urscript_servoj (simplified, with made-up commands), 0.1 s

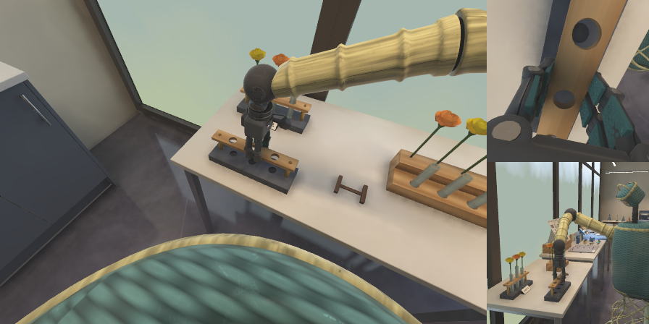R joints 114 10 70 113 107 67 10, 545 172 95, 0 0 -100, -100 8 0, 43. Torso joints 519. Camera 119 30 600, 57 25 -79, 41 -91 0
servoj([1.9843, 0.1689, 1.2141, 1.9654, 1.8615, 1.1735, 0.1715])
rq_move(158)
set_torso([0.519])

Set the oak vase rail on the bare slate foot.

servoj([1.9831, 0.1689, 1.2129, 1.9650, 1.8605, 1.1726, 0.1713])
rq_move(114)
